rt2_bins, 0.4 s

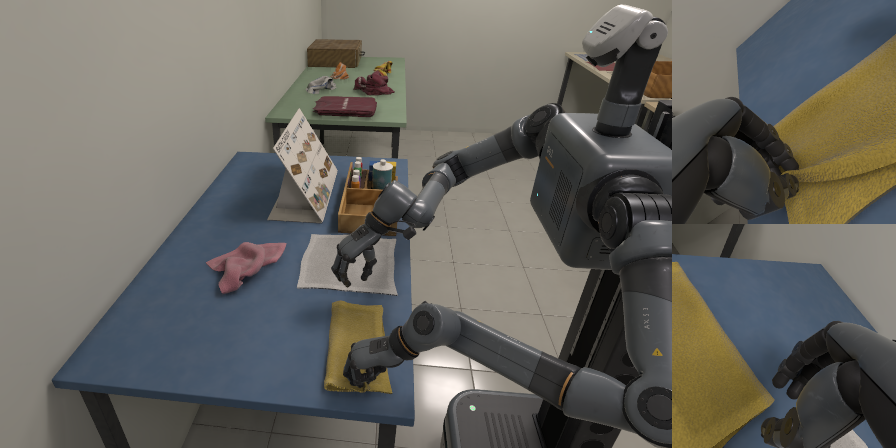R 549 26 98, 0 0 -100, 91 42 0, 29, tips 17 24 123, 26 70 124, 6 70 125, -13 40 66. L 511 266 22, 9 -1 -100, -100 0 -9, 0, tips 18 -42 122, 25 -58 125, 6 -55 123, -14 -43 56. Base. Camera 500 901 789, 9 -85 -52, -99 -11 -1

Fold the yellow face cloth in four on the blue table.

0 128 128 128 128 128 128 177 128 128 128 128 128 128 128 128 128 128 128 128 126 127 135 128 128 128 254 128 128 128 128 128 128 128 129 128 128 128 128 128 128 128
